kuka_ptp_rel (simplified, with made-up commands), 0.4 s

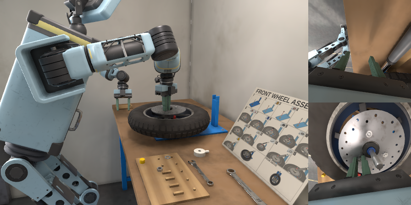R joints 129 3 -114 84 107 -70 136, 492 26 148, -1 -1 -100, 88 48 -1, 12. L joints 88 90 -88 123 100 -61 -76, 317 359 70, -9 -40 -91, 98 -19 -1, 57. Torso joints 418. Base. Camera 158 -994 449, 25 94 -25, 97 -26 -2

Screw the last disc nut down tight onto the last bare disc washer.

R: PTP_REL {A1 0.14, A2 0.25, A3 0.13, A4 0.50, A5 -0.37, A6 0.16, A7 -0.60}
R: GRIP(27.0)
